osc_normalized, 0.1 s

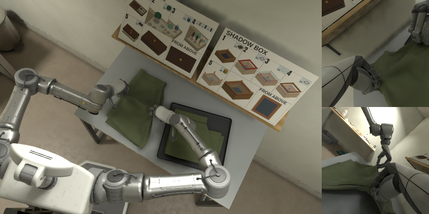R 509 -313 907, 24 27 -93, 30 89 34, 0, tips 18 48 131, 24 63 136, 7 62 134, -11 57 131. L 585 -112 911, 7 -4 -100, -88 47 -8, 0, tips 18 -49 132, 25 -62 136, 6 -61 135, -11 -55 131. Base. Camera 42 -335 2322, 34 0 -94, 22 -97 8

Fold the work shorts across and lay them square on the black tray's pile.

[0.000, 0.000, 0.050, 0.000, 0.000, 0.000, 1.00, 0.000, 0.000, 0.000, 0.000, 0.000, 0.000, 0.000, 0.000, 0.000, 0.000, 0.000, 0.000, 0.001, 0.000, 0.047, 0.000, 0.000, 0.000, 1.00, 0.000, 0.000, 0.000, 0.000, 0.000, 0.000, 0.000, 0.000, 0.000, 0.000, 0.000, 0.000, 0.000, 0.000, 0.000]
